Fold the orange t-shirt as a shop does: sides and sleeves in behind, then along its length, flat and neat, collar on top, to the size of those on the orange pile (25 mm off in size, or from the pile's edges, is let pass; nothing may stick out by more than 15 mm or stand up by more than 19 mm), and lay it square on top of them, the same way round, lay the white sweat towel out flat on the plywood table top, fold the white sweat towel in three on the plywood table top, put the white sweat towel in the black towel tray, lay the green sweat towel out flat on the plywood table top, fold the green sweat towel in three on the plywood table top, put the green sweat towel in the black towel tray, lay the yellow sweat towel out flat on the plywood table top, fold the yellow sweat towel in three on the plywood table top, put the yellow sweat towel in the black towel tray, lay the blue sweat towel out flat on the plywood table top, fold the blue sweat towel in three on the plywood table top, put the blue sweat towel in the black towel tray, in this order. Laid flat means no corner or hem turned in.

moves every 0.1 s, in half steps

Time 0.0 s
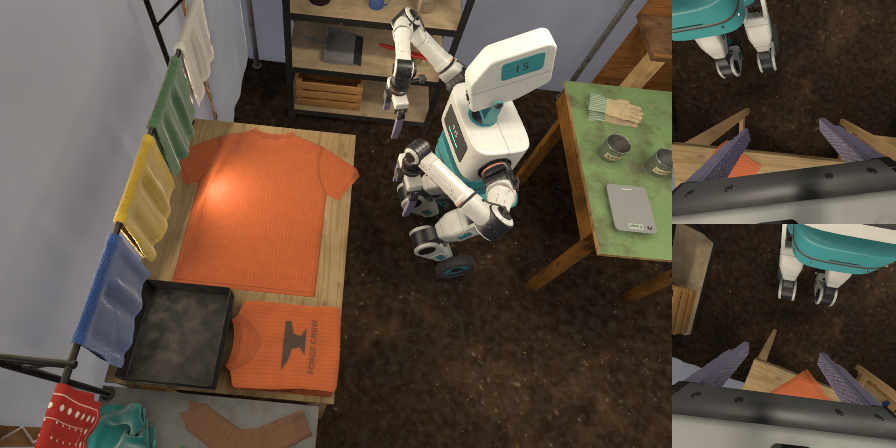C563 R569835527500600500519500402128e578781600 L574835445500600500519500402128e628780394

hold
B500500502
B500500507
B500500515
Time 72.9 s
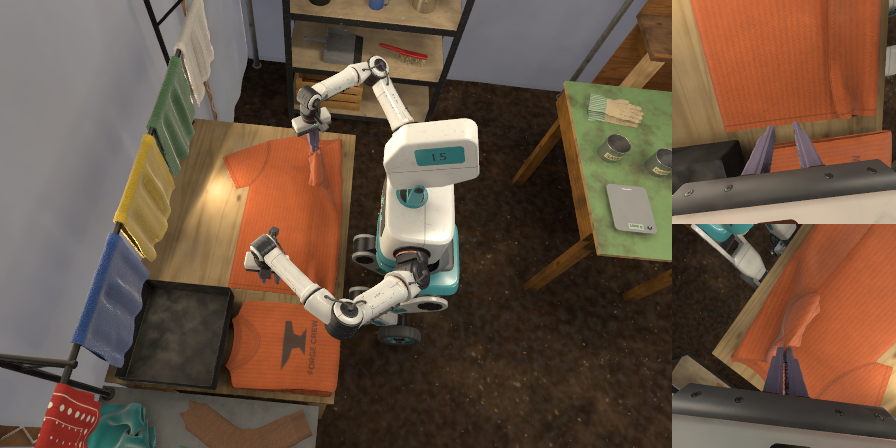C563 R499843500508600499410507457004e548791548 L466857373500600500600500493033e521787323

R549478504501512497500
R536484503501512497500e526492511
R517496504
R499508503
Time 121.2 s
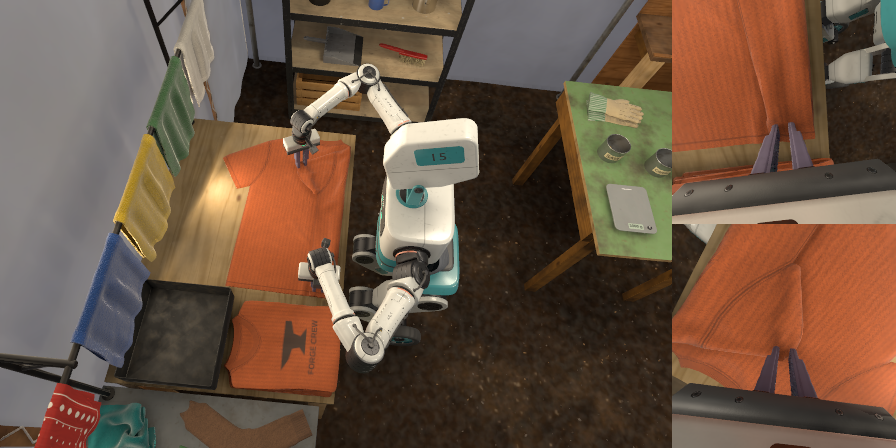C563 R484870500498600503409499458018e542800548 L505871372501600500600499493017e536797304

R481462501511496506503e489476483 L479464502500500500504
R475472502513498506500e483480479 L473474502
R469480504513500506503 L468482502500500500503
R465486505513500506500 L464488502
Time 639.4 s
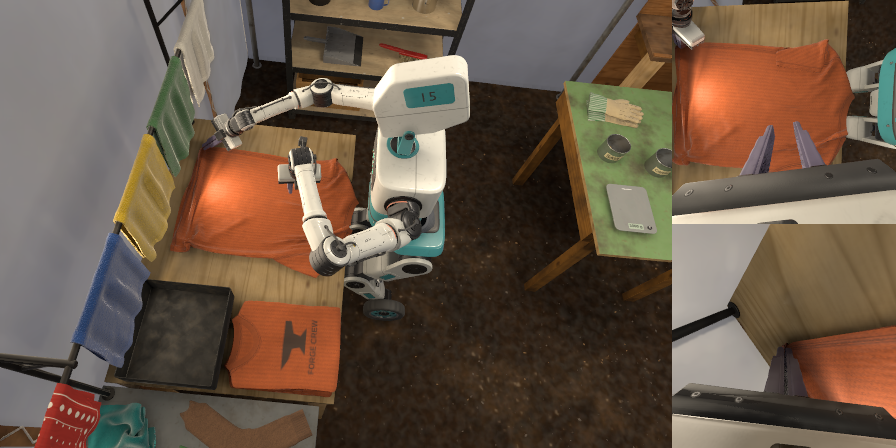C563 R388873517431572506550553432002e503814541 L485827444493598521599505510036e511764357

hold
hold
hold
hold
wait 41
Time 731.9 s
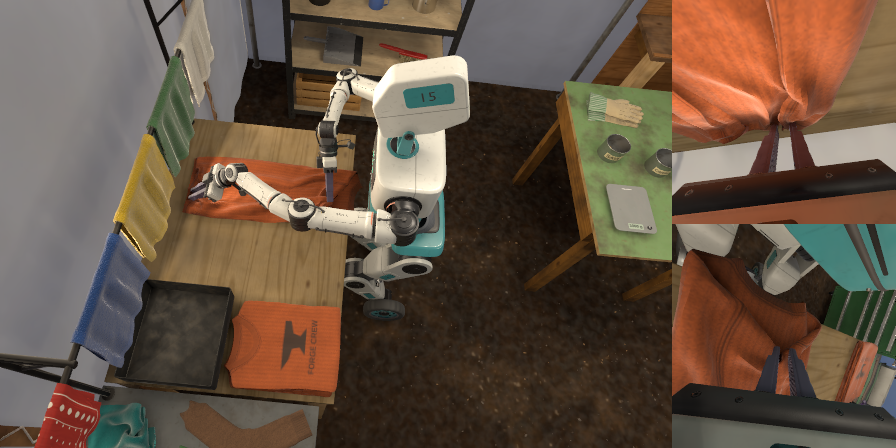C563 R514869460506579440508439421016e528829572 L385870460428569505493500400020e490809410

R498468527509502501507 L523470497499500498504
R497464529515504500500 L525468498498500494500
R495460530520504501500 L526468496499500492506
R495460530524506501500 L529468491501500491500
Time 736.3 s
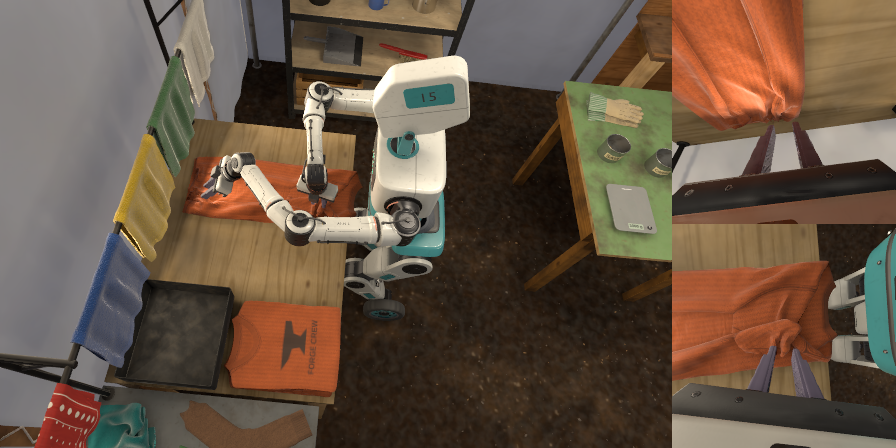C563 R503854446505598520596501472029e500786508 L401852453439579505493500400032e489794391

R500522483506474498500
R497524488504474499500
R498524494502480499500
R499526498502488499500
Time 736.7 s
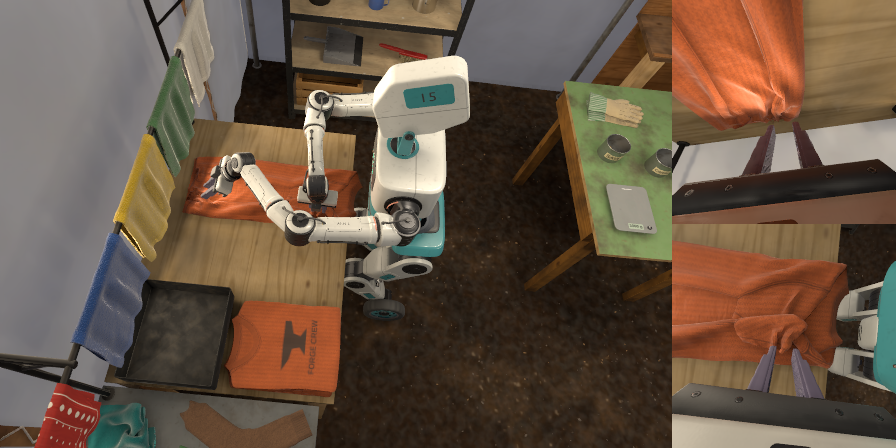C563 R503859443503597524599500489029e501789502 L401851453439579505493500400032e489794391

R501528502502494499500
R501532504
R500534506
R500534506
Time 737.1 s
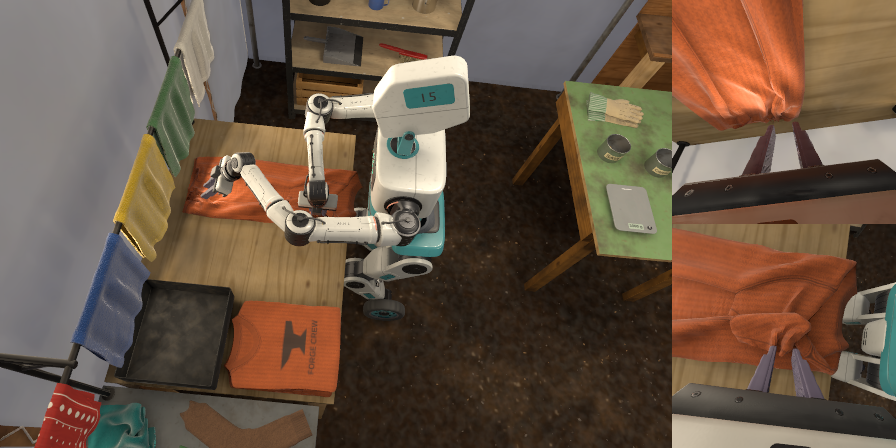C563 R503866444502597525600500492029e500793502 L401851453439579505493500400032e489794391

R500532506
R501530508
R500518506500500500497
R501506502500500500496
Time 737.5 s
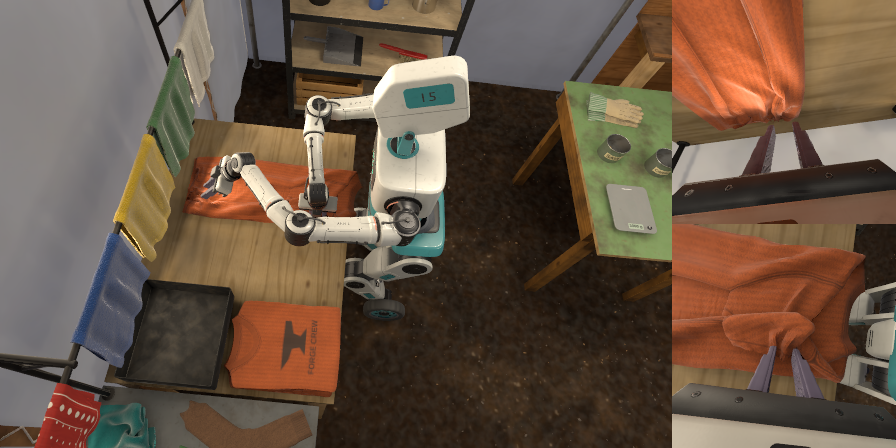C563 R503872445502597525600500492029e500796503 L401852453439579505493500400032e489794391

R500500500500500500509
hold
hold
hold
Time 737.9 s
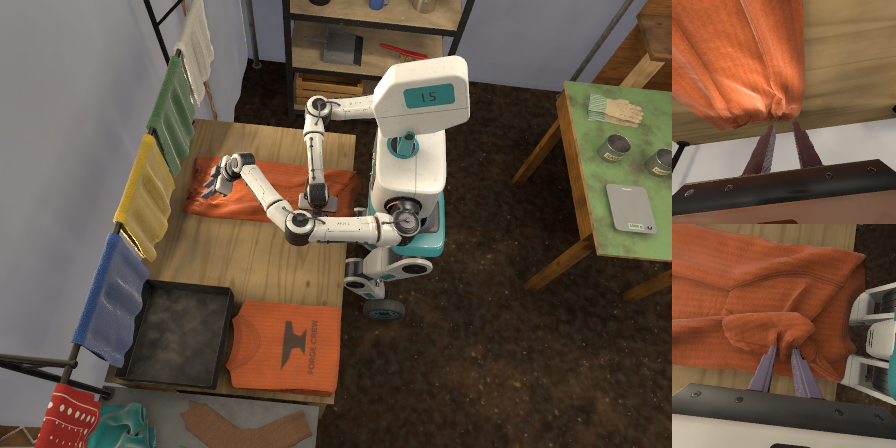C563 R503872445502597525600500492028e500796503 L401852453439579505493500400032e489794391

hold
hold
R500500500500500500493
hold
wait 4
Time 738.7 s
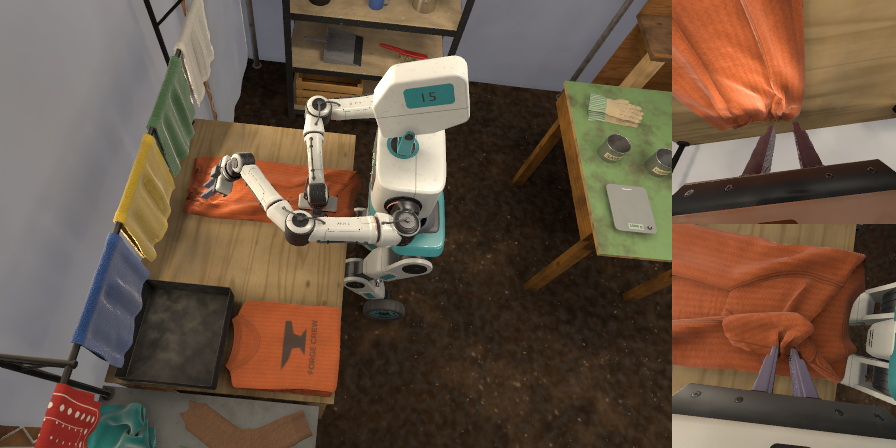C563 R503872445502597525600500492021e500796503 L401852453439579505493500400032e489794391

R500500500500500500494
hold
hold
hold
R500500500500500500495
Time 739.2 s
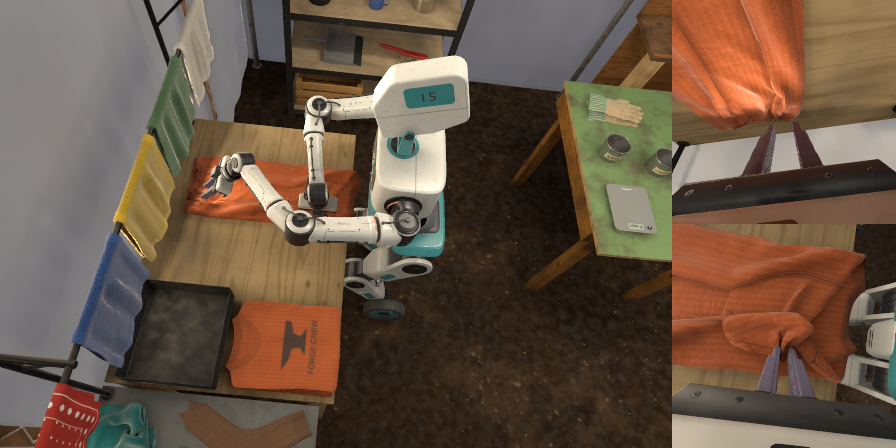C563 R503872445502597525600500492015e500796503 L401852453439579505493500400032e489794391

hold
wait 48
R500500500500500500495
R500500500500500500495
R500500500500500500495
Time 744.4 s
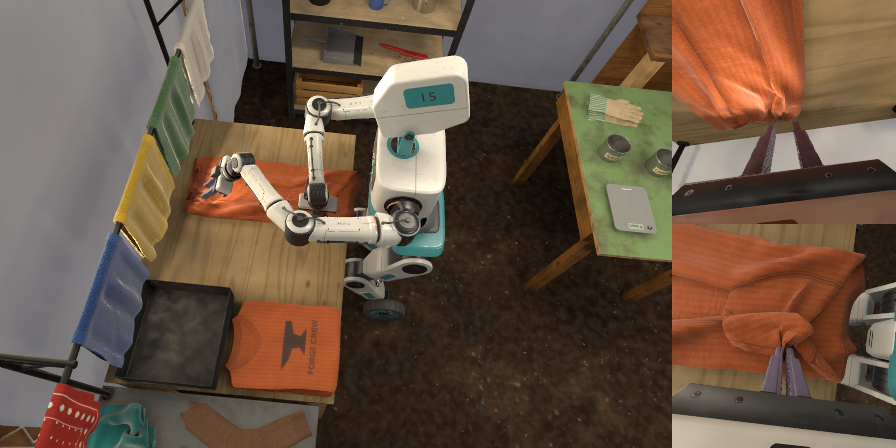C563 R503872445502597525600500492004e500796503 L401852453439579505493500400032e489794391

hold
hold
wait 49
R501492502496500501500
R502484506494500502500
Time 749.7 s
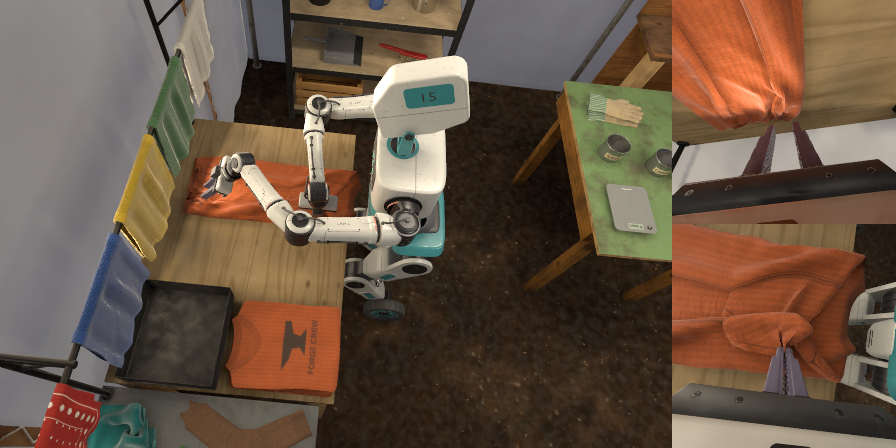C563 R504871446502597523600500492004e500796504 L401852453439579505493500400032e489794391

R501478508492500501500 L500500500
R504474509492500501500
R504470509492500501500e499478529
R504470511491500499500
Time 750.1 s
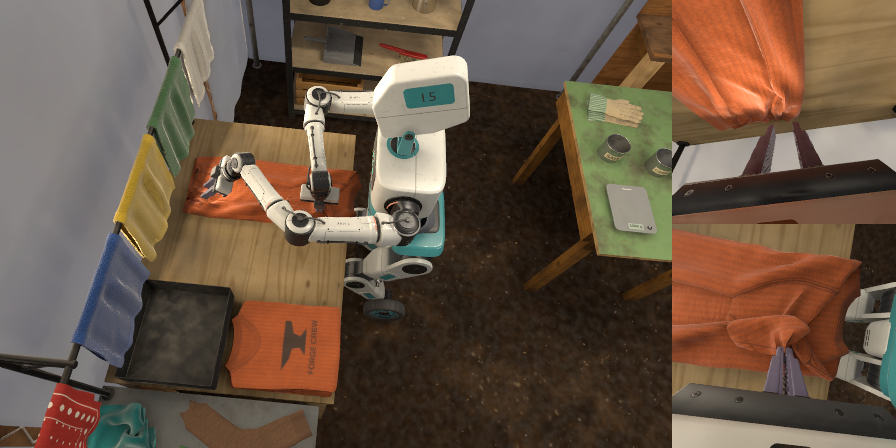C563 R504865448501599517600501492004e499792510 L401851453439579505493500400032e489794391

R504472511491498499500
R504474509492498501500
R503476507494500500500
R503480507496500500500
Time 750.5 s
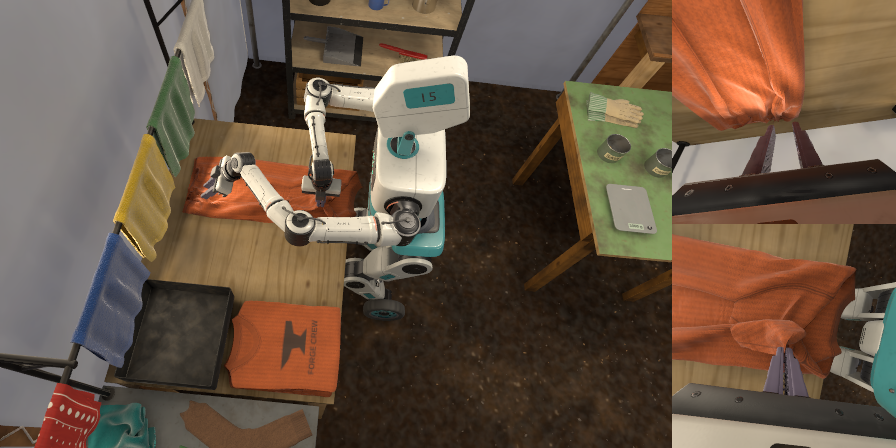C563 R505859450500599511600501493004e499790517 L401852453439579505493500400032e489794391

R501488504497500499500
hold
hold
hold
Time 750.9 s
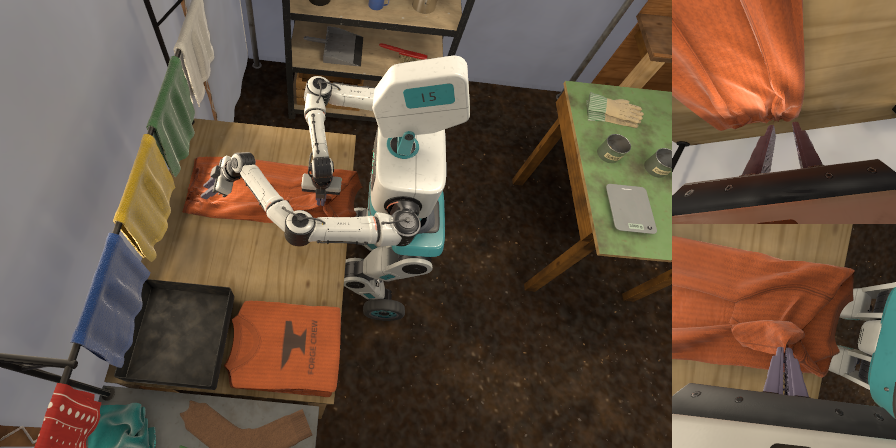C563 R505858450501599510600500493004e499789518 L401852453439579505493500400032e489794391

R502494506494500500500
R503484512486500502500
R504478516481500501500
R504478516479500502500
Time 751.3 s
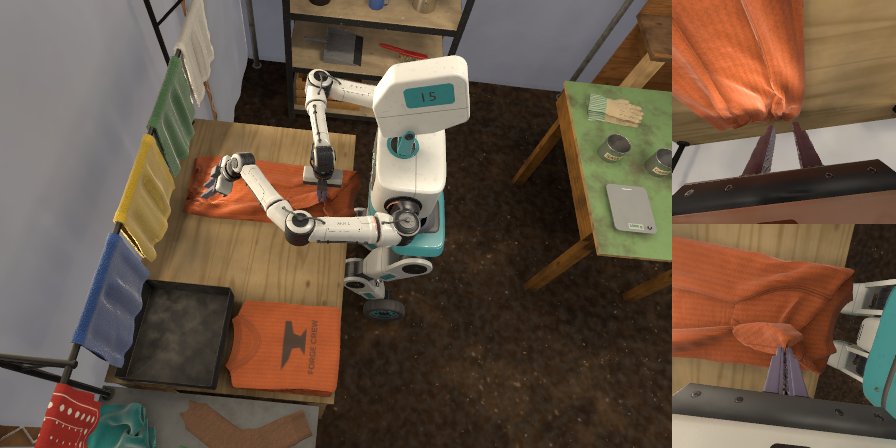C563 R506855453500600499600500493004e499789526 L401852453439579505493500400032e489794391

R503480518477500503500
R504480520475500502500
R505484522474500500500
R505488524472500500500
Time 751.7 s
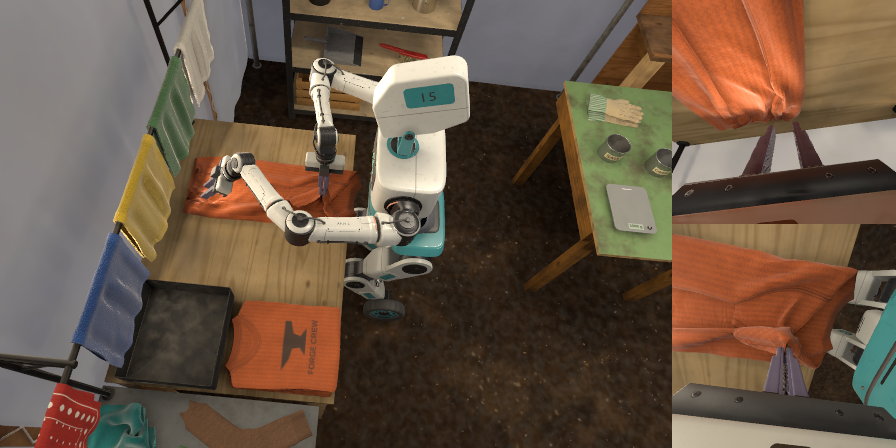C563 R507851457498598480600500492004e503792543 L401852453439579505493500400032e489794391

R504494526471500503500
R504500526471500503500
R505504528470500501500
R503508529468500500500e569540591
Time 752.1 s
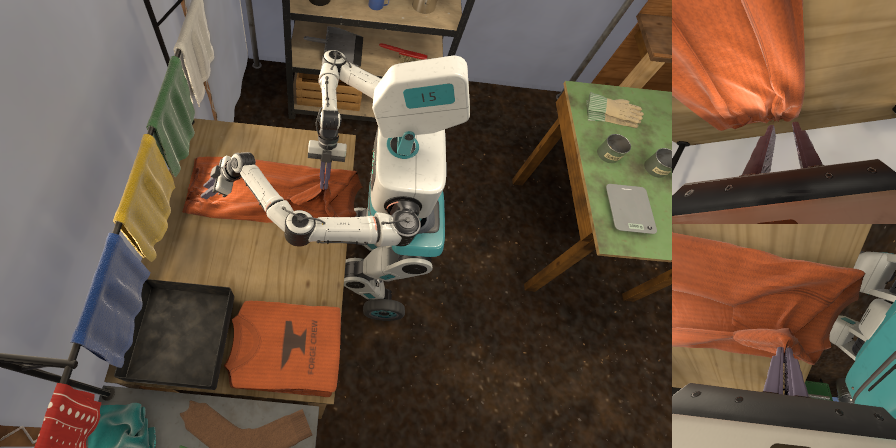C563 R508851463496591458600500492004e512801563 L401852453439579505493500400032e489794391

R503510529468500502500
R504512526470500501500
R503514525470500501500
R503516525471500503500
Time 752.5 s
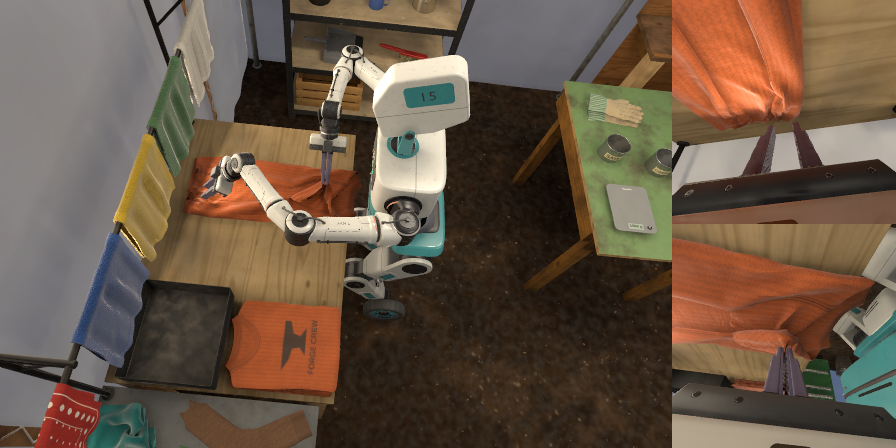C563 R508854469495579439600500492004e530809580 L401852453439579505493500400032e489794391

R503518523473500502500
R502522521475500502500
R501524519477500503500
R500524517479500502500
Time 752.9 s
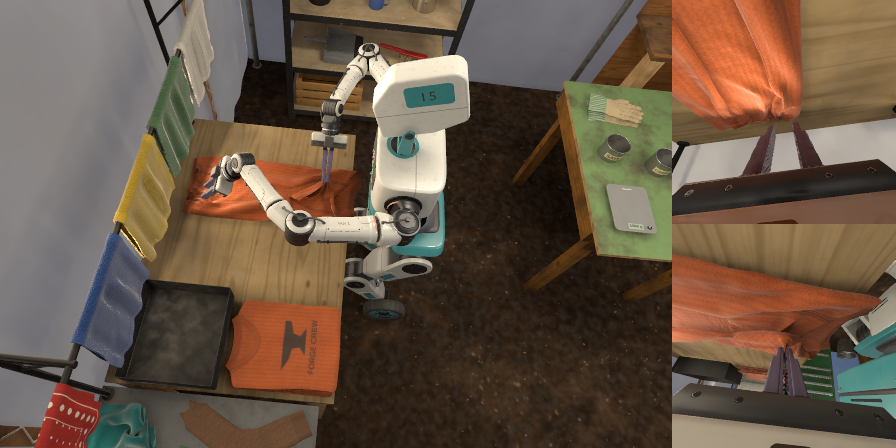C563 R509858473494567426600500492004e548813589 L401852453439579505493500400032e489794391

R502524514481500501500
R500522511486500502500
R500514506492500501500
R501504502
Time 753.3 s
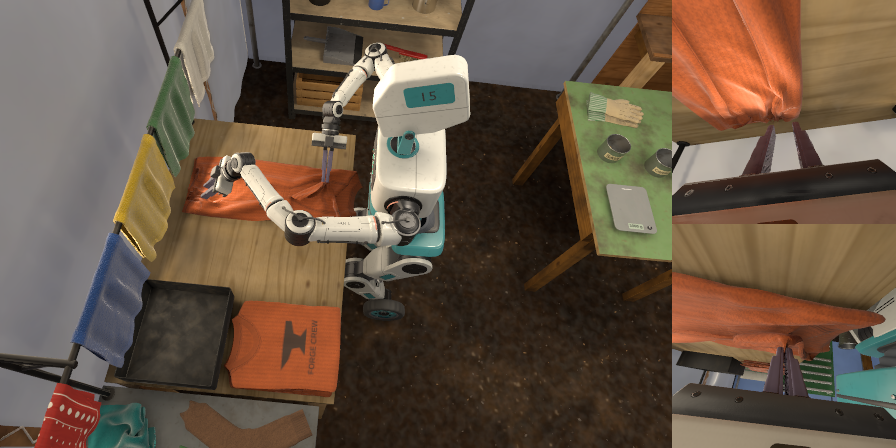C563 R509862475493558419600500492004e555815591 L401852453439579505493500400032e489794391

hold
hold
hold
R499502507
R497506514498498501500
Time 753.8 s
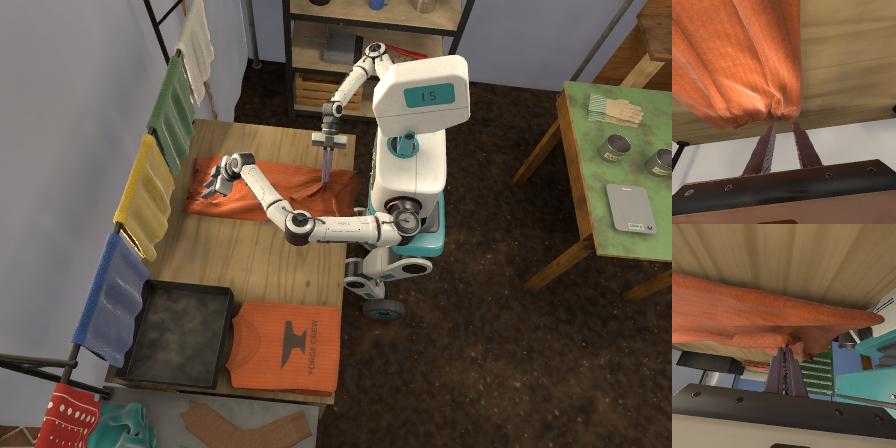C563 R509862476493559419600500492004e556814591 L401852453439579505493500400032e489794391

R497510520496498500500
R497512520494500500500
R496512521494500500500
R496514523496500500500
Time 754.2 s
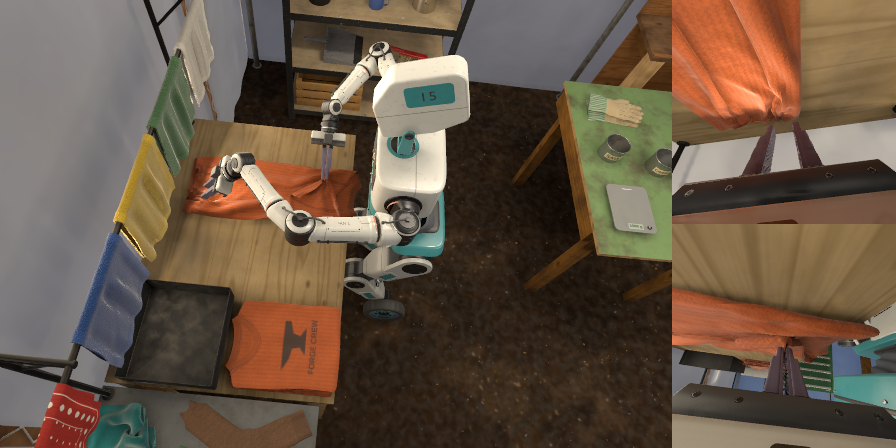C563 R508865480494555417600500492004e560814593 L401852453439579505493500400032e489794391

R497516520
R496518521498500501500
R496516517
R496512512498500501500
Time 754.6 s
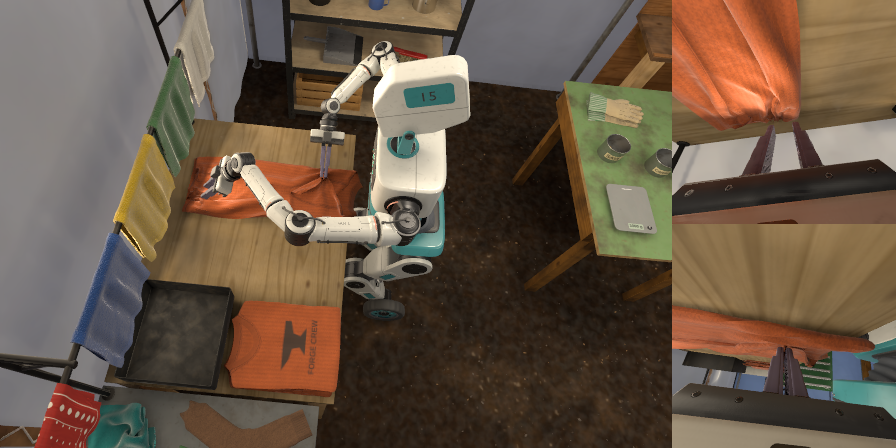C563 R507868484494554416600500493004e562814593 L401852453439579505493500400032e489794391

R499508507
hold
hold
hold
hold
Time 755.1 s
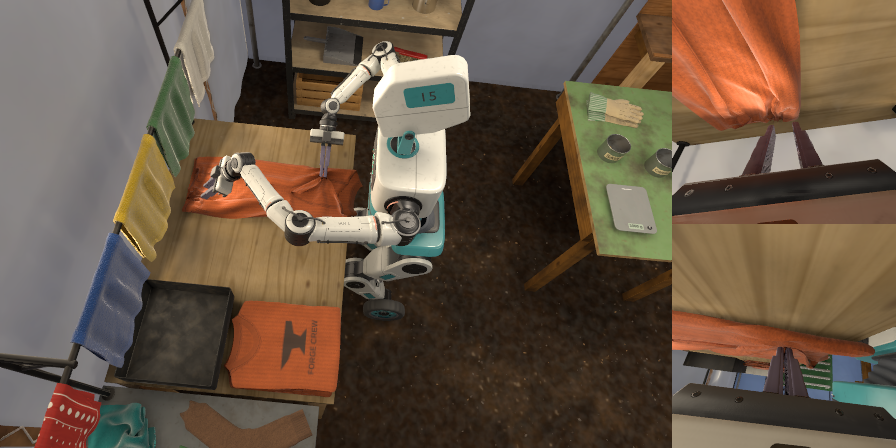C563 R507869485493553416600500493004e563814593 L401852453439579505493500400032e489794391

R500502496506500498500
R498504490512500497500
R497506488514500498500
R497506488513500499500
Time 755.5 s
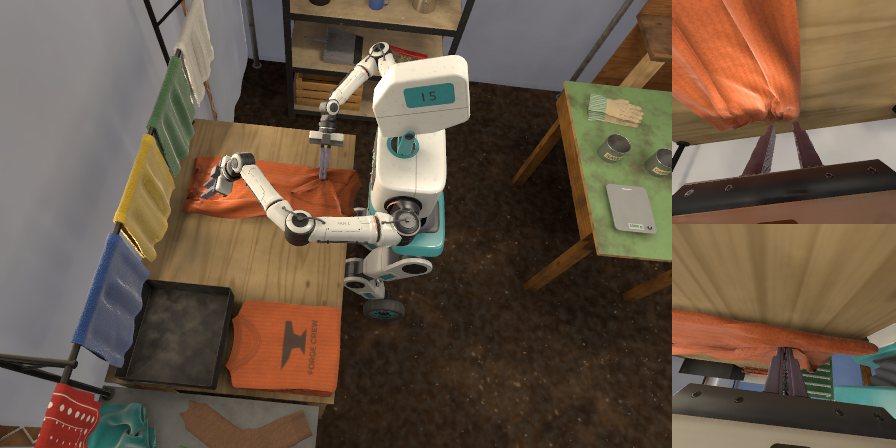C563 R506870483494560420600500492004e560815592 L401852453439579505493500400032e489794391

hold
R499502498502500499500
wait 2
R500500500500500500516
hold
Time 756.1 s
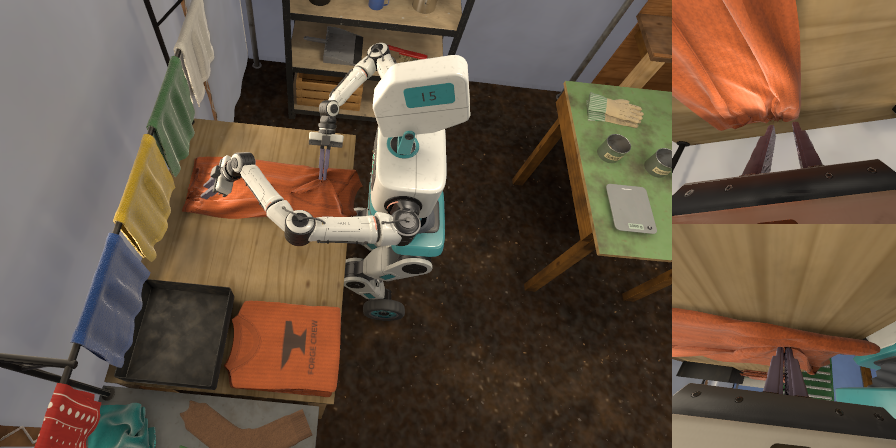C563 R506870483494561421600499492004e558815592 L401852453439579505493500400032e489794391

hold
hold
hold
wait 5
R501496504502500499500 L511496496503496497500
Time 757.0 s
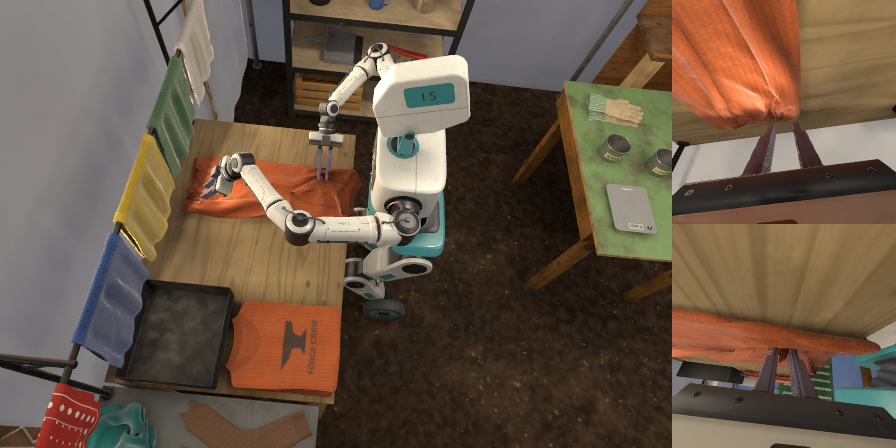C563 R506870483494561421600499492020e558815592 L401852453439579505493501400032e489794391

R500490506504500500503 L525494492506492493503
R499488509504500500500 L532490489507490491500
R500488511504500500500 L532490489509490490505
R500486511504500500500 L535490490510488487500
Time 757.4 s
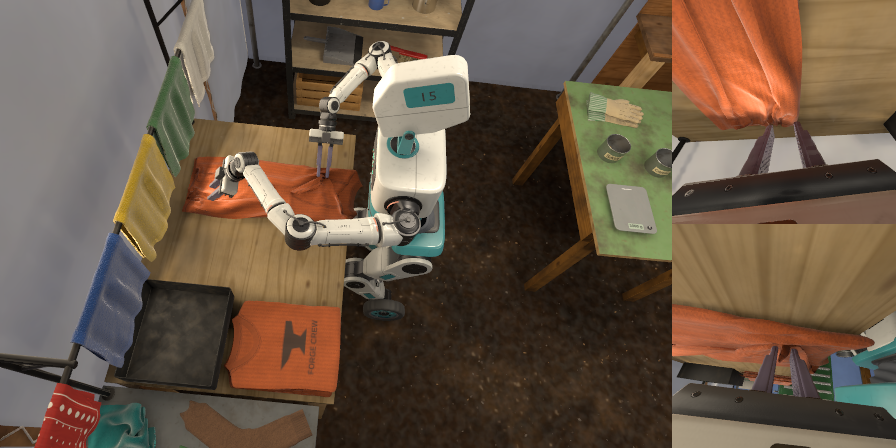C563 R506868485494564423600500492023e559813592 L408849451444583505501507400037e490792387

R499486509504500500500 L539492489510488487500
R499486509504500500500 L541492490510486487500
R500486511506500500505 L544494491512486487506
R501486508508500499500 L545496495512484487500
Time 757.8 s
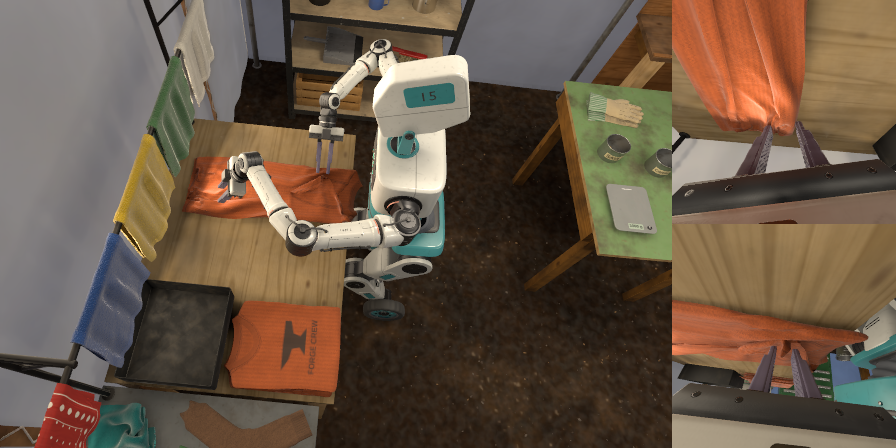C563 R506865487494567426600500492028e559811593 L417848449452587507512515402043e491791382

R500488506508500499506 L547500494509482485505
R500488506510500498500 L548500496509480485500
R499486509511500500505 L550500495509478485505
R499486507513500499500 L550500495509478485500
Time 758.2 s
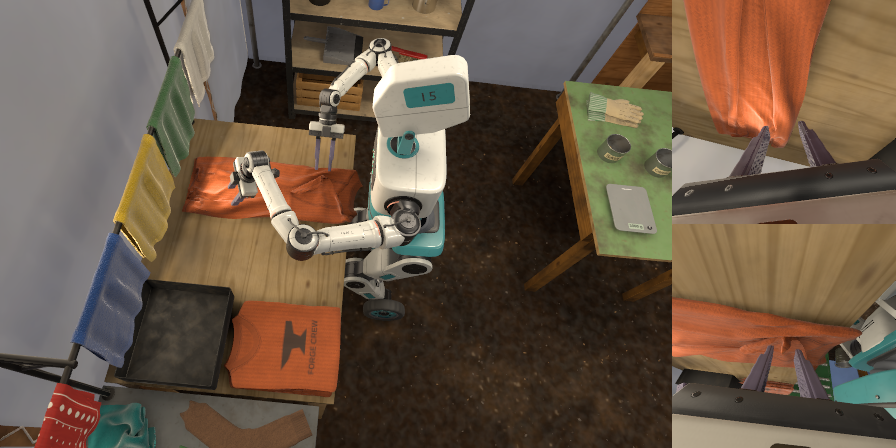C563 R506862489494573432600500492039e558810593 L428848448460591507529520406053e492790378

R499486507513500499506 L550500497509478485505
R500486506513498499500 L552502496509476485500
R501488508514500498506 L554502495509476485505
R499488507514500498500 L554502495511476485500
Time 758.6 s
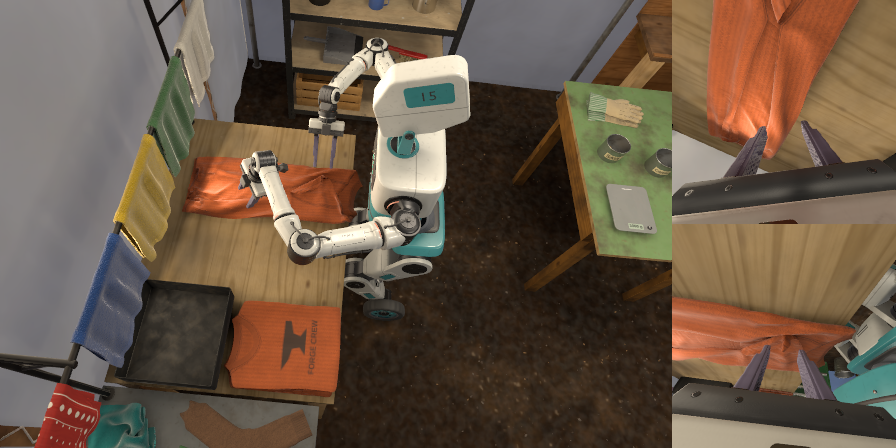C563 R506859490495580440600500492051e554809592 L440848447468595507547522415063e493790375

R498486505513500499506 L554500495511476485505
R498488505513500499500 L554500495511476485500
R500490504514500498506e471488492 L556500495508476484505
R498492505514500498500 L557502496508476484500
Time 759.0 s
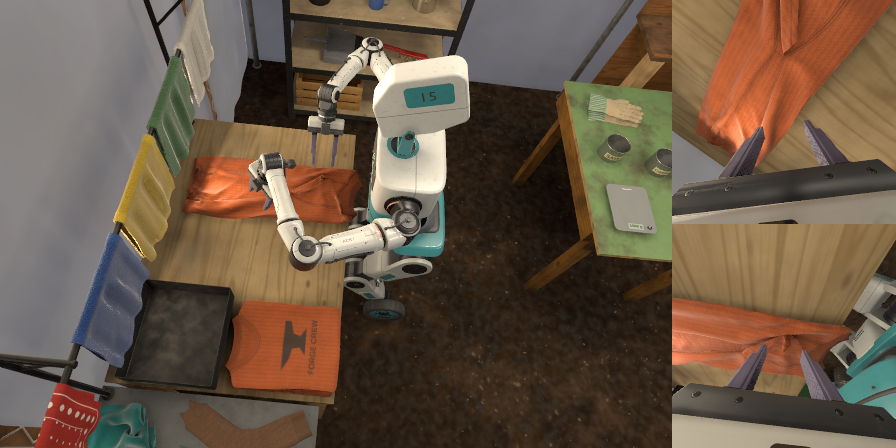C563 R506856491496585448600500492063e549808590 L452848446478597510565522427073e494791370

R498492505514500498506 L557500496511476485505
R499494503513500499500 L559500496511476485500
R498496501513500499508 L558500494509476485507
R498500501514500498500 L557502496507476486500
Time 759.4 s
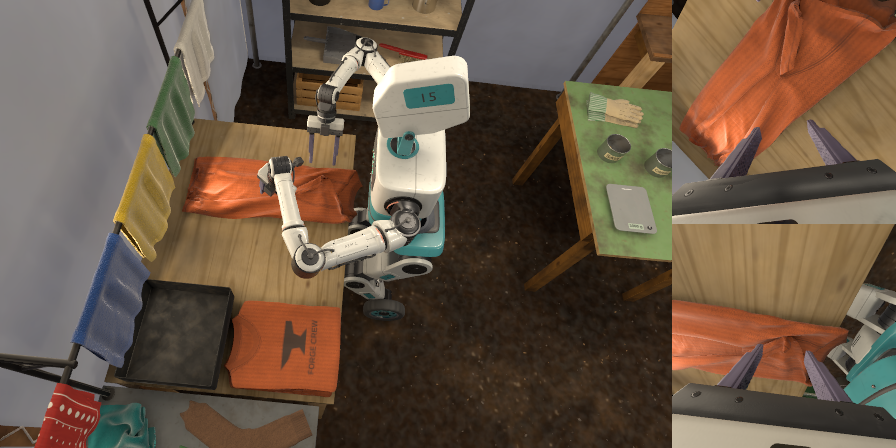C563 R505855492496590457600500492077e542806588 L464848445485598514579520442085e497792365

R498500501516500498510 L558504498506474487508
R497502499516500498500 L558508498504474488500
R499504498514500498508 L556512501504476488506
R499504498514500498500 L555514504504478488500
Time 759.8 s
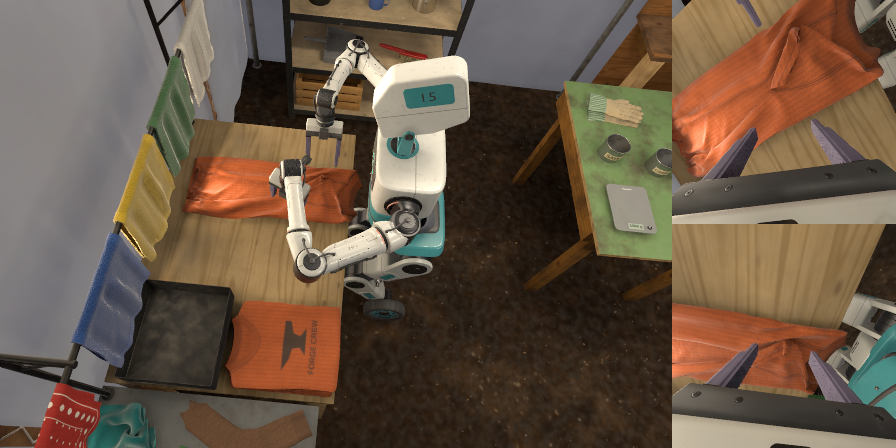C563 R505856492498595468600500492095e534805583 L477850445491598515590514459099e498793362

R499504498514500498508 L555516504502478488507
R499504498515500500500 L552518505502478488500
R497506499515500500507 L551520508503478490505
R497506497513500499500 L549520508503480490500
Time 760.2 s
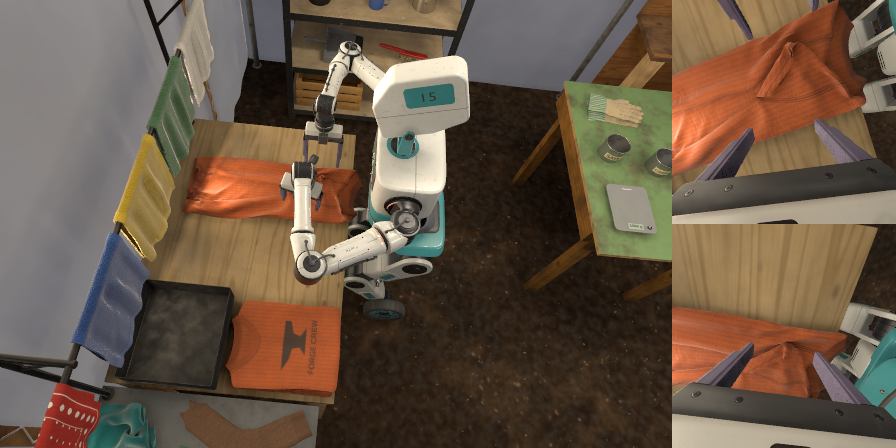C563 R505857491498597478600500492110e527803578 L487853446496599515596509473111e498795361

R499506496513500499505 L546520507503482490505
R499506496513500499500 L543518506501484493500
R499508496510500498506 L542516507501484493504
R499508496508500499500 L539516506501486493500
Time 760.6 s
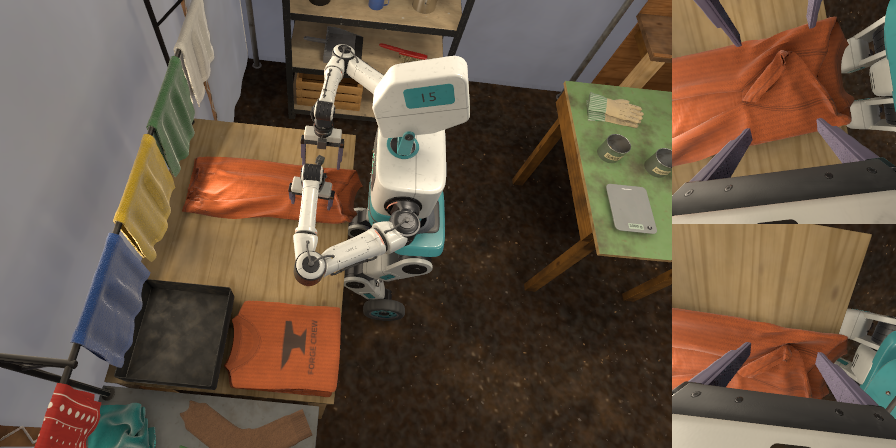C563 R504858491499599487600500492121e521802573 L497858448500599517599503487120e498797362

R499506496508500499500 L533514506501488493500
L520508503500492496500
hold
hold
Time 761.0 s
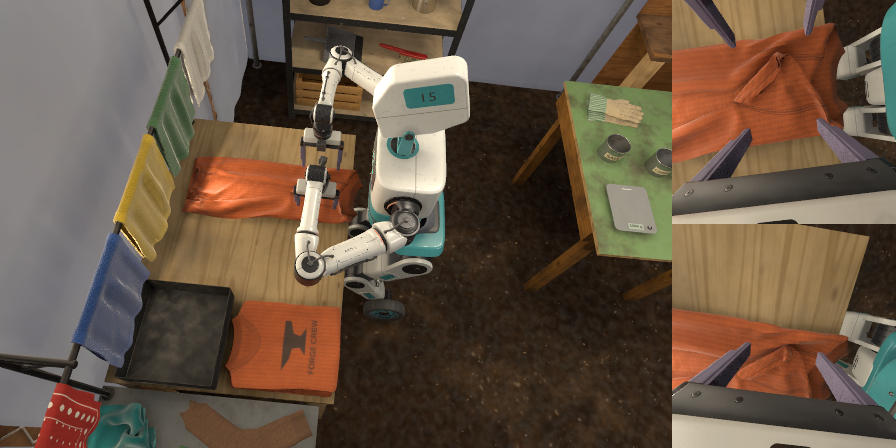C563 R504859490499599490600500492121e518802570 L501859448501599517600500492120e498798362

hold
R500512500 L498512501
R500526500 L499524503
R498536501 L499534503e498510505
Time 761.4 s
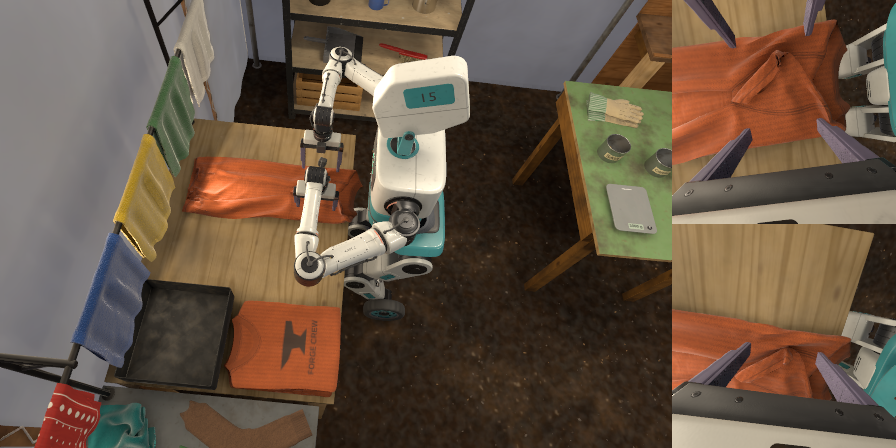C563 R504863490499599490600500492121e519803570 L501863449501599517600500492120e497800362

R499538503 L497538503498500501500
R499540503 L497538503
R499540503 L498538505497500499500
R498536501 L499534503
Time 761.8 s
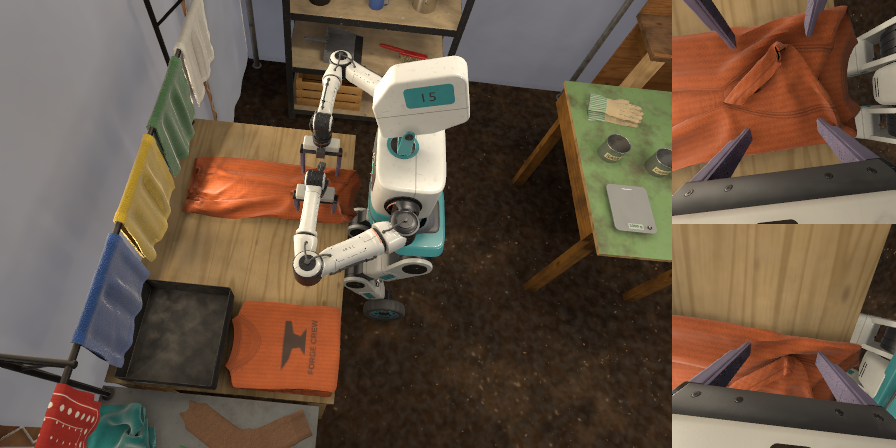C563 R504871491500599490600500492121e520808571 L500871449502599515600499492120e497803364

R498528501 L498528501498500501500
R500516500 L500516500
R500506500
hold
hold
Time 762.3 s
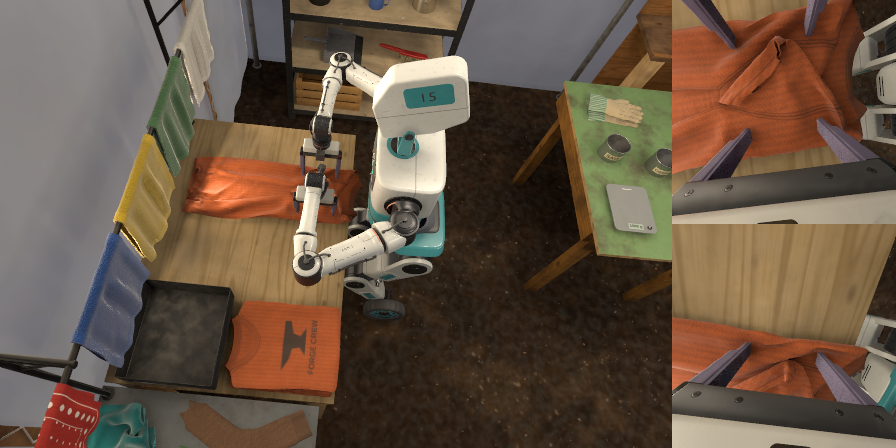C563 R504874491499599490600500492121e520810571 L500874449501599514600500492120e496805365

hold
L500502500
L500504500
R500502500 L500504500
L498504501
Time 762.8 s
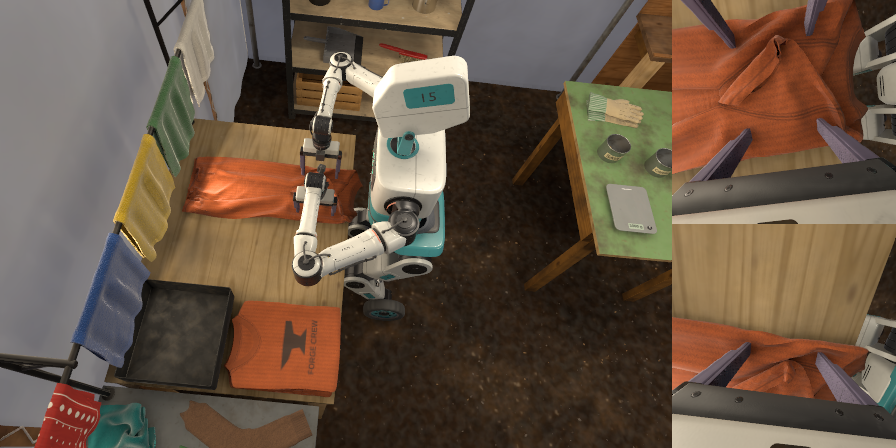C563 R504874491499599490600500492121e520810571 L500874449501599514600500492120e496805365

L499504503
L501506502
hold
R500502500
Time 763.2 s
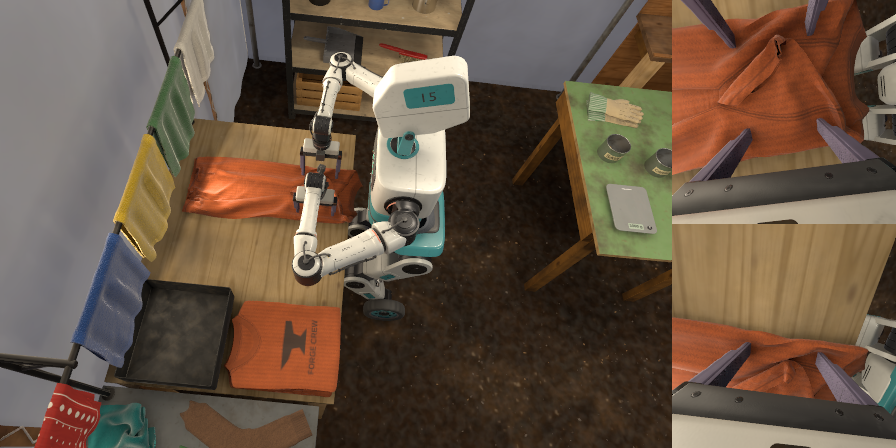C563 R504874491499599490600500492121e520810571 L500875450501599514600500492120e496806365

hold
L500504500
L500504496
R499502503 L499504492
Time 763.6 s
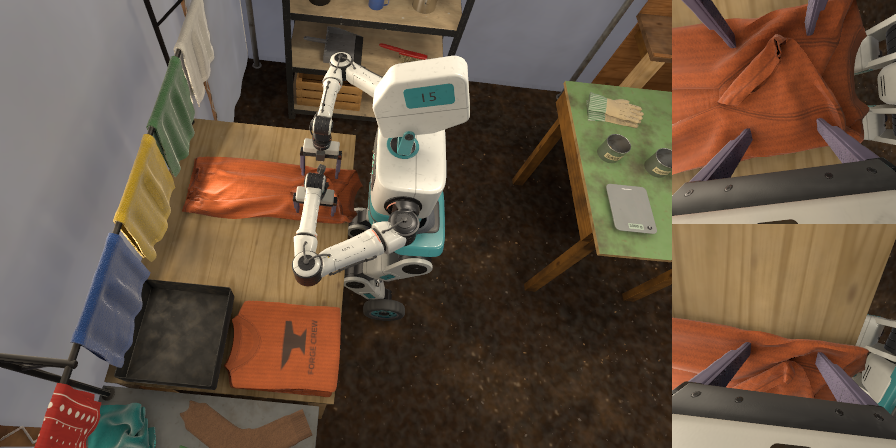C563 R504875491499599490600500492121e520810571 L500875449501599515600500492120e496806365

R500502504 L500504489
L499506487
R501500504500498500500 L499506487
R500502504 L498506486
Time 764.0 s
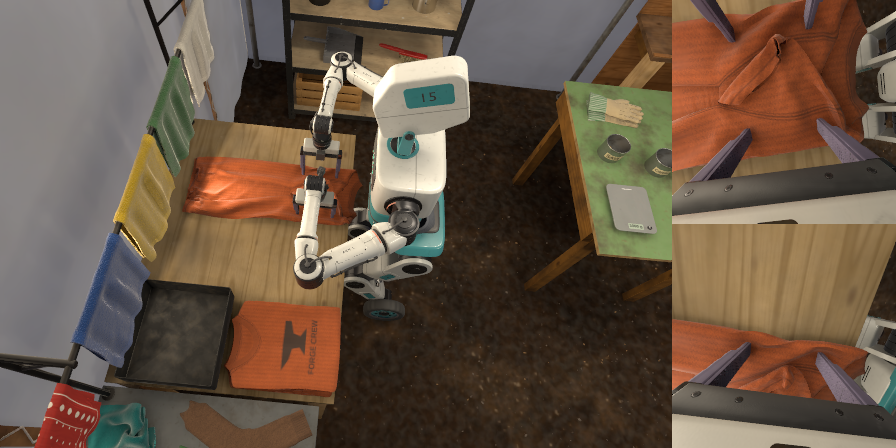C563 R504875492499599490600500493121e521810572 L500875447501599515600500492120e498806362

R500504504 L498506486
L500506485
R500502504 L500508485
L500508485
